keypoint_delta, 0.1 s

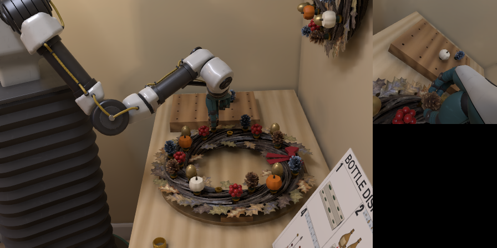R 48 662 1246, 0 100 0, 4 0 100, 27, tips 16 25 124, 24 67 125, 6 67 125, -10 43 56, -22 41 51. Base. Camera 721, -3 47 88, 100 6 0

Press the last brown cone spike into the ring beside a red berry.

R499502499501499516499499486t500509498i499495499m500496499r500500500l500500500 B500500500
